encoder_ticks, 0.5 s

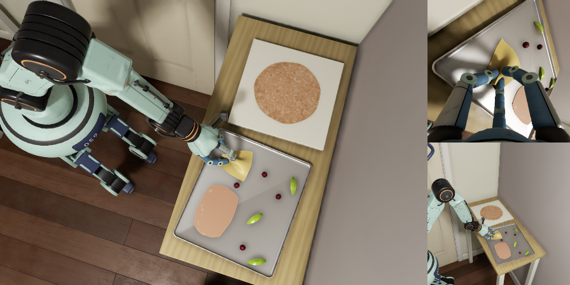R joints -23 22 133 20 -27 49, 470 174 21, 67 15 -73, 52 -79 32, 9, tips 0 -10 147, 13 7 148, -10 8 147. Torso joints 253. Base. Camera 567 -29 1036, -15 20 -97, 82 58 0
1792,2294,3556,2279,1738,2601,9,0,-10,147,13,7,148,-10,8,147,253,0,0,2048

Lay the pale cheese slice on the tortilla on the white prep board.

1790,2282,3558,2289,1746,2593,0,0,-5,146,2,2,146,-5,3,146,253,0,0,2048
